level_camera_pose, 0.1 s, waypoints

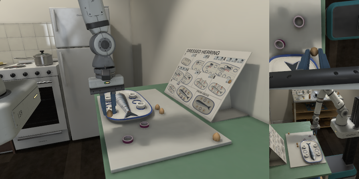R -99 233 526, 1 100 0, -96 1 -29, 21. Camera 327, -1 29 96, 100 4 0
R475558382501600500404501471021

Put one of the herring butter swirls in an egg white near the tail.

R474558397501600500404501471020
